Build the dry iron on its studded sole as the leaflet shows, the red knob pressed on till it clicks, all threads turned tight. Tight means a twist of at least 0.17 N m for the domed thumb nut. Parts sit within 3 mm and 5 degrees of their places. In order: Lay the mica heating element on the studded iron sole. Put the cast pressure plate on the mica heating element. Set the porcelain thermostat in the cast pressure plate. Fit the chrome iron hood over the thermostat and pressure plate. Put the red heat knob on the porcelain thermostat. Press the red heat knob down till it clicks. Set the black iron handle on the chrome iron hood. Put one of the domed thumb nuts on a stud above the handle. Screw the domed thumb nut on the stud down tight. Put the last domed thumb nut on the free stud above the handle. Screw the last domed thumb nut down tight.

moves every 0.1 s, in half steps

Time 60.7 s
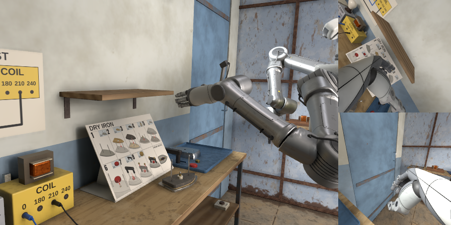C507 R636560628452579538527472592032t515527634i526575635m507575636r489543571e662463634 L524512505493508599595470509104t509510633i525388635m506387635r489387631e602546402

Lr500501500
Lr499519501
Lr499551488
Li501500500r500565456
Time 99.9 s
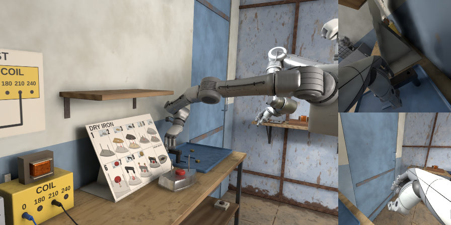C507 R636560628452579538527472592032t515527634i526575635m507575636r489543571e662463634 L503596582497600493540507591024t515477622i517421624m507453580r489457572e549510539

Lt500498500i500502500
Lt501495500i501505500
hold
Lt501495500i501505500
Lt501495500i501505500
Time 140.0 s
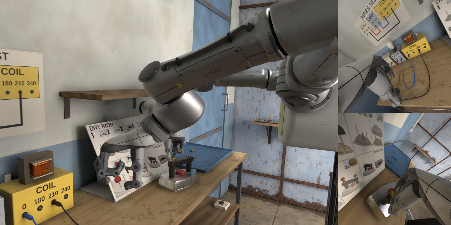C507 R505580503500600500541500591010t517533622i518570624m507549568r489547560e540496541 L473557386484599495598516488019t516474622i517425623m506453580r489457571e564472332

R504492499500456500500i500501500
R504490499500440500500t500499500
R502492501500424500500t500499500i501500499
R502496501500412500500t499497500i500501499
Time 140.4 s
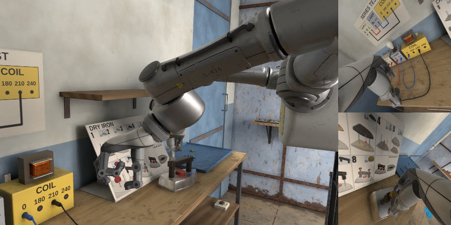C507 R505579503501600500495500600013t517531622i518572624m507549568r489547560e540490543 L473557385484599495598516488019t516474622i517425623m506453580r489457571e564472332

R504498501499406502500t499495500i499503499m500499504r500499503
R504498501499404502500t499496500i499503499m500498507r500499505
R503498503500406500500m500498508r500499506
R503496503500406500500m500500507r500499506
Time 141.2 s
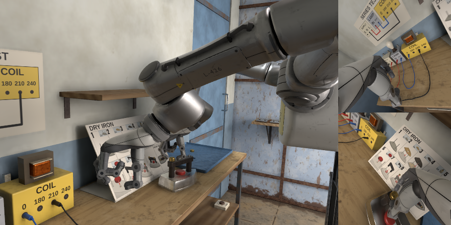C507 R506579503500600501401500512017t516527622i517574623m507547580r489543571e548473562 L473557386484599495598516488019t516474622i517425623m506453580r489457571e564472332

R501502503498426499500r500500501
R499506502497446501500
R499504502497472501500
hold
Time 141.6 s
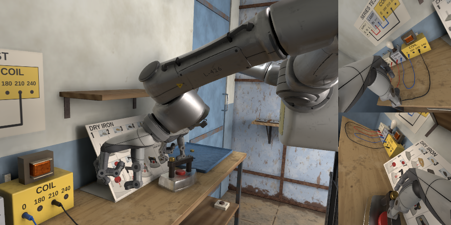C507 R505580503500600500402500479017t516527622i517574623m507547580r489543571e552471569 L473557386484599495598516488019t516474622i517425623m506453580r489457571e564472332

R502498501498500499500
hold
hold
R502498501500528500500t500502500i500499500e491506482
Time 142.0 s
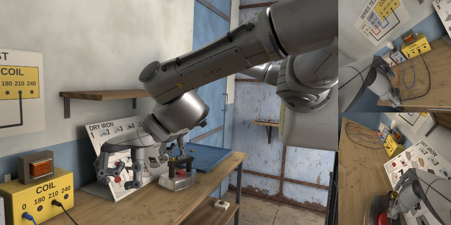C507 R505580503500600500402500479017t516527622i517574623m507547580r489543572e552471570 L473557385484599495598516488019t516474622i517425623m506453580r489457571e564472332

R504498501500556500500t501505500i501496500
R504500499500580500500
R504500499500594500500t501505500i500496500
R504500499502602501500t501505500i500496500e466532428
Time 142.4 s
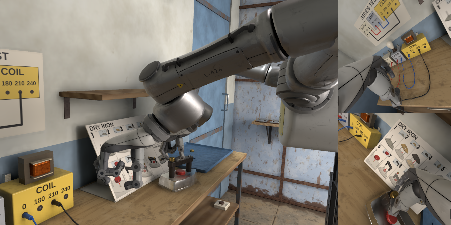C507 R506581503500600499408501539010t517532622i518570624m507547580r489543572e547476562 L473557385484599495598516488019t516474622i517425623m506453580r489457571e564473332

R504498499502602501500t500502500i499500500
R503498499502602501500t500503499i500497499r500500499
R502498501503602499500t500506498i501494497m500500497r500500497
R503498499503602499500t501508497i502491496
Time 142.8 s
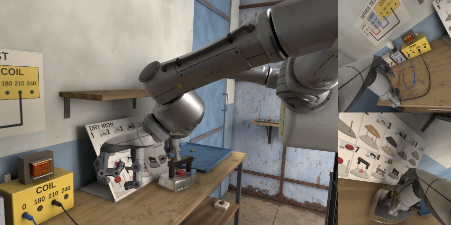C507 R505580503500600500459500591009t517533622i518570623m507547578r489543570e542484549 L473557385484599495598516488019t516474622i517425623m506453580r489457571e564473332

R504498499502602501500t500508497m500500496r500500497
R504498499500602500500t500508498i501491497m500500497r500500497
R504498501500596500500t500508498m500500497r500500497
R504496501500578500500t500508498m500500497r500500497e495534475
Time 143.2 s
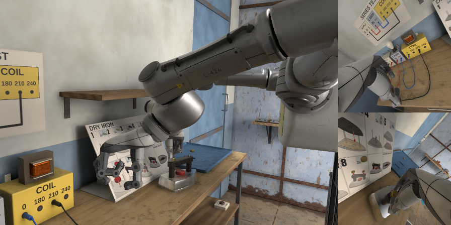C507 R505581503500600500529500596008t517534622i518570623m507547574r489543566e540494543 L473557386484599495598516488019t516474622i517425623m506453580r489457571e564473332

R504498501500556500500t500508498m500500497r500501497e498510480
R504498499500530500500t500508498m500500497r500501497
Rt500508498m500500497r500501497
Rt500508498m500500497
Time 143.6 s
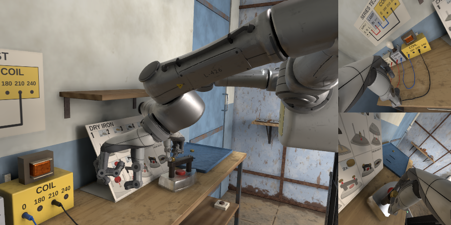C507 R505581503500600500548500588008t517534622i518569624m507547571r489545562e540496541 L473557386484599495598516488019t516474622i517425623m506453580r489457571e564473332

Rt500508497m500501497r500501498
R504498501500500500500t500508497
Rt500508498m500501499r500502499
Rt500508498
Rt500508498
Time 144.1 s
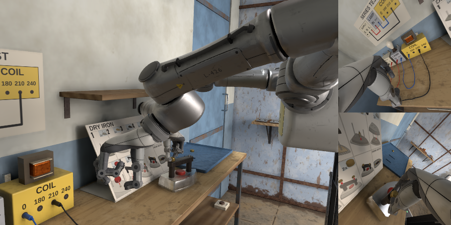C507 R505581503501600500548500588009t517534622i518569623m507548568r489547560e540496540 L473557386484599495598516488019t516474622i517425623m506453580r489457571e564473332

Rt500507498i501492497
R504498499499486502500t500503499i501497499
R504496499499474502500t500499500i500501500
R504492499500456500500
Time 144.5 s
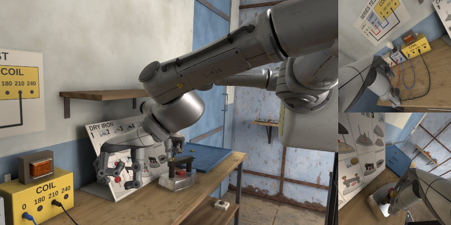C507 R506580503500600500538500593011t517533622i518571624m507548568r489547560e540495541 L473557386484599495598516488019t516474622i517425623m506453580r489457571e564473332

R504490501500442500500t500499500
R504492501500424500500t500499500i500500499
R502496501499412502500t500498500i500501500
R502498501499406502500t499496500i499503500
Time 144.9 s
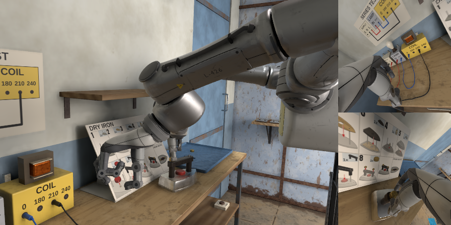C507 R506580503500600500481500598013t516531622i518573624m507548568r489547560e541486543 L473557385484599495598516488019t516474622i517425623m506453580r489457571e564473332

R504498501500406500500i499503500
R503496503500406500500m500500501r500499501
R503496503500406500500t500498500i500499500m500499506r500498505
R503498503499406502500i500499500m500498508r500497507
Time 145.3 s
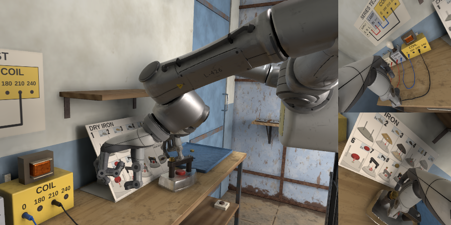C507 R506579503501600500422500563017t516528622i517574624m507547572r489545563e544477551 L473557386484599495598516488019t516474622i517425623m506453580r489457571e564473332

R503498503499406502500m500499508r500498507
R503498503500406500500m500500506r500499506
R501498503498406499500
R499500502498422499500m500500502e525482548
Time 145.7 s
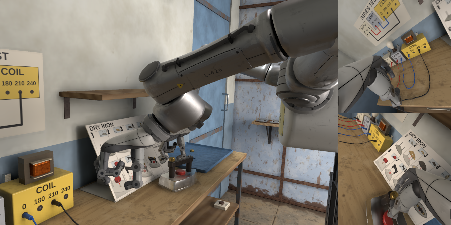C507 R506580503500600501400500507017t516527622i517574624m507547579r489544570e549471564 L473557386484599495598516488019t516474622i517425623m506453580r489457571e564473332

R499504502497442501500m500500501r500500501
R499504502497466501500
hold
hold
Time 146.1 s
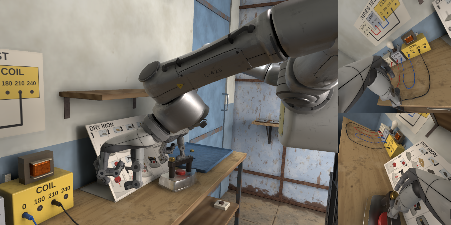C507 R505580503500600500402500478017t516527622i517574624m507547580r489544571e552470568 L473557385484599495598516488019t516474622i517425623m506453580r489457571e564473332

Rm500500501
Rt500501500i500499500
Rt501505500i501495500
R504498501500504500500
R504498501500506500500t501505500i501495500
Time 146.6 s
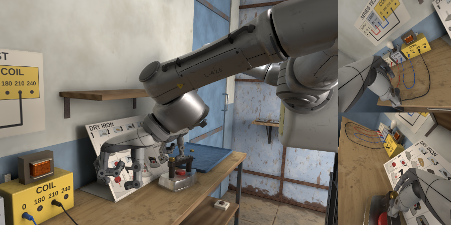C507 R505580503500600500402500480012t516531622i518570624m507547580r489544571e552470568 L473557386484599495598516488019t516474622i517425623m506453580r489457571e564473332

R504498501500510500500t500499500i500495500
R504498501500528500500t500502499i500497499
R504500501500552500500t501506498i501495497m500500497r500500498e482516471
R504500499500574500500t501510497i502492496r500500497
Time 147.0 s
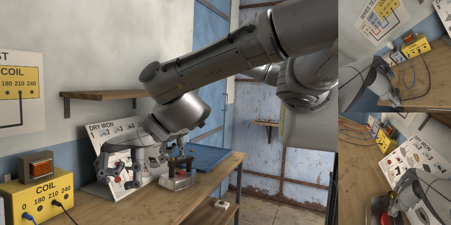C507 R505580503500600500400500500010t517532622i518569624m507547580r489544571e550472566 L473557386484599495598516488019t516474622i517425623m506453580r489457571e564473332

R504498499500590500500t500509498m500500496r500500497
R504498499502598501500t501508498i501492497m500500497r500500497
R503498499502600501500t500508498m500500497r500500497e470532428
R503498499502600501500t500508498m500500497r500500497
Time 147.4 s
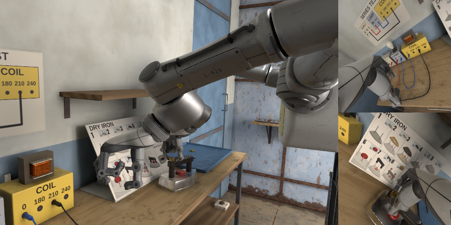C507 R506581503500600499423501563008t517533622i519569623m507547575r489544567e544478554 L473557385484599495598516488019t516474622i517425623m506453580r489457571e564473332

R503496497502598501500t500508498m500500497r500500497
R503498499500598500500
R503498499500598500500t500507498m500500497r500501497
R503498499501600498500
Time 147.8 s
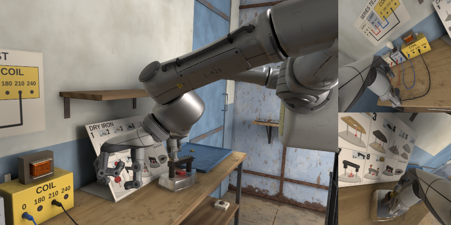C507 R505580503500600499483501599008t517533622i518569624m507547572r489544563e541487545 L473557386484599495598516488019t516474622i517425623m506453580r489457571e564473332

R503498499501598498500t500507498i501491496m500500497r500501498
R503498499502582501500
R504498499502560501500t500507498m500501498r500501499
R504496499500534500500
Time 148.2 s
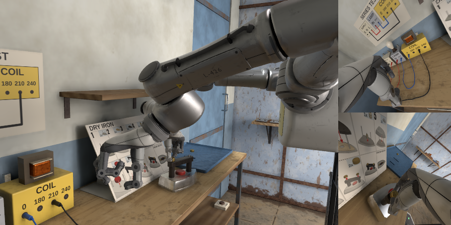C507 R505581503500600500542500591008t517534622i518569623m507547569r489545561e540496541 L473557386484599495598516488019t516474622i517425623m506453580r489457571e564473332

hold
Rt500507498m500501499r500501499
hold
Rt500506498i501492497
R504496499499490502500t500502499i501497499
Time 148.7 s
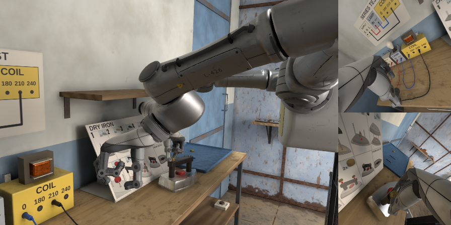C507 R506581503501600500547500588009t517534622i518569624m507549567r489546560e540497541 L473557386484599495598516488019t516474622i517425623m506453580r489457571e564473332

R503496499499478502500t500499500i500501500m500499501r500499501
R503494499500458500500
R503490499500440500500t500499500
R502492501500424500500t500499500i500500499
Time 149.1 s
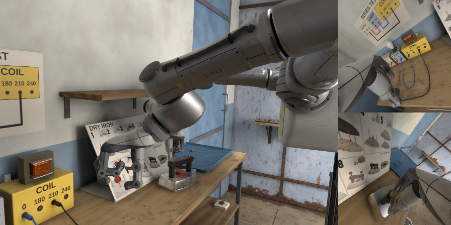C507 R506580502500600500521500598011t517532622i518572624m507548568r489546561e540492542 L473557385484599495598516488019t516474622i517425623m506453580r489457571e564473332

R504496501500412500500t500497500i500501499
R504498501500406500500t500497500i500502499
R504496501499406502500
R503496503499406502500t500498500m500500501r500500501
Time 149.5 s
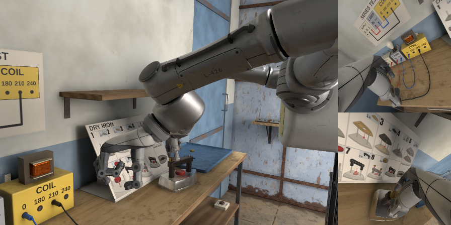C507 R506580502500600500456500590015t516530622i518574623m507548568r489545561e542482547 L473557385484599495598516488019t516474622i517425623m506453580r489457571e564473332

R503496503500406500500m500499506r500499505
R503498503500406500500m500500506r500499506
R503498503500406500500t500499500m500500507r500499506
R501498503497406501500m500500506r500499505
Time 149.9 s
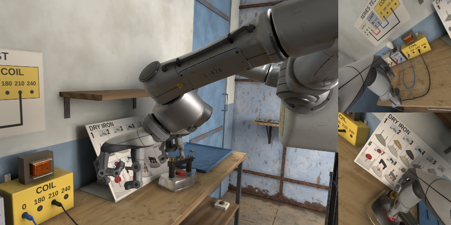C507 R506579503501600501409500541016t516528622i518574623m507547575r489544567e546475558 L473557386484599495598516488019t516474622i517425623m506453580r489457571e564473332

R501498503497408501500m500500505r500499504
R501500503498422499500
R501504503498442499500e516488528
R499504502497466501500
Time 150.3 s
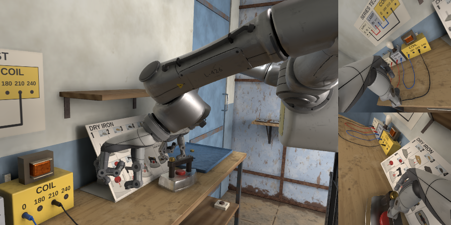C507 R506580503500600501401501484017t516528622i518574623m507547580r489543571e551471568 L473557386484599495598516488019t516474622i517425623m506453580r489457571e564473332

hold
hold
hold
R501498503500502500500t500502501i500498501
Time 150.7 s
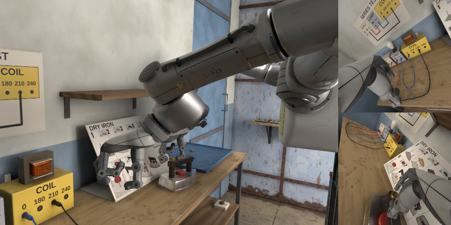C507 R505580503500600500402500478017t516528622i518574623m507547580r489543571e552471569 L473557385484599495598516488019t516474622i517425623m506453580r489457571e564473332

R502498501500504500500t501504501i500496501
R502498501500508500500t501505500i500496500
R504498501500514500500t501505500i501495500
R504498501500534500500t500501500i501495500
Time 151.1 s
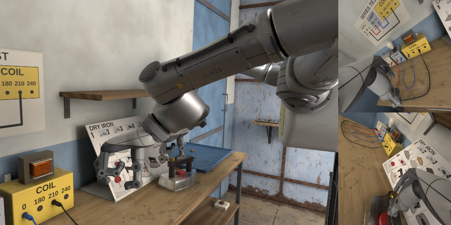C507 R505580503500600500401500484011t516531623i518570624m507547580r489543571e552471569 L473557386484599495598516488019t516474622i517425623m506453580r489457571e564473332

R504498499500556500500t500501500i500499500
R504500499500576500500t500505498i500497498e473522452
R504500499500592500500t501508497i501493496m500500497r500500497
R504498499502598501500t501510497i501491496
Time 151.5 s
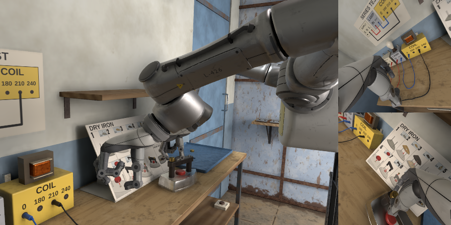C507 R505580503500600499406501535009t517533622i518569624m507547579r489543570e547476561 L473557385484599495598516488019t516474622i517425623m506453580r489457571e564473332

R504498499502600501500t500509498m500500496r500500497
R504498499502600501500t500508498m500500497r500500497
R504498499503598499500t500508498m500500497r500500497
R504498499501598498500t500508498m500500497r500500497
